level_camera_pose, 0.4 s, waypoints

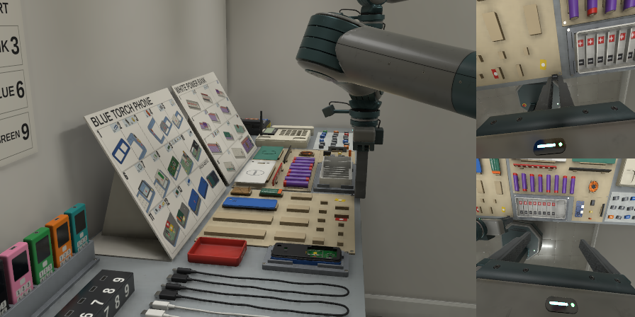R 355 179 1391, 0 100 0, 31 0 95, 128. L 292 395 1163, 0 100 0, 21 0 98, 15. Base. Camera 412, 0 26 97, 100 1 0
R589545598500600500531500595128 L573599541500600500521500598015 B500500500

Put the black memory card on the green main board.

L561590505500600500521500598013
